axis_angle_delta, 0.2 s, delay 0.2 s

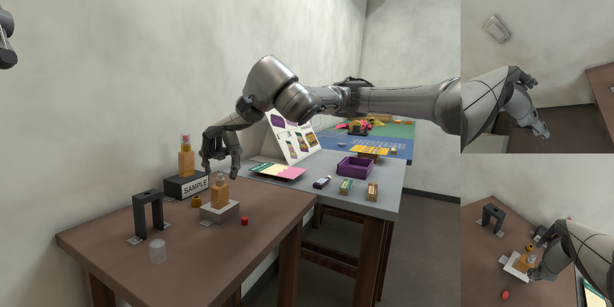R 583 -346 112, 3 0 -100, 92 -40 3, 34, tips 13 15 134, 16 85 135, 7 47 80, -11 44 71. L 690 53 318, 0 0 -100, -100 0 0, 104, tips 9 10 133, 25 -112 135, 6 -113 135, -11 -113 131. Camera 446 204 292, 19 -95 -24, -98 -20 1

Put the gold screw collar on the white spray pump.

right position: 2.7 -1.3 2.7; rotation: 0.00 0.01 1.00 23.9; gripper: 3.4; thumb: 0.0 0.1 0.0; index: 0.0 0.0 0.0; middle: 0.0 0.0 0.0; ring: 0.1 0.0 0.1
left position: 0.0 0.0 0.0; rotation: -0.69 -0.69 0.22 0.1
